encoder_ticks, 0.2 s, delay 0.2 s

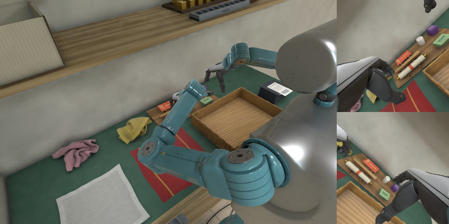R joints 79 35 -64 109 -134 93 -118, 540 -140 211, 0 0 -100, 100 0 0, 96, tips 15 -12 123, 21 106 124, 4 106 125. L joints 66 21 -62 105 27 -95 63, 542 70 147, 5 1 -100, -100 0 -5, 64, tips 16 -8 125, 21 -87 125, 4 -87 126. Torso joints 312. Base. Camera -54 492 794, 64 -38 -66, -56 -83 -6
2943,2447,1320,3294,524,3111,710,96,15,-12,123,21,106,124,4,106,125,2796,2290,1343,3238,2351,968,2763,64,16,-8,125,21,-87,125,4,-87,126,312,0,0,2048

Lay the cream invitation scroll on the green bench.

2943,2448,1320,3294,524,3110,710,96,15,-12,123,21,106,124,4,106,125,2801,2177,1310,3000,2287,1119,2733,53,16,-13,125,21,-81,126,4,-79,126,312,0,0,2048
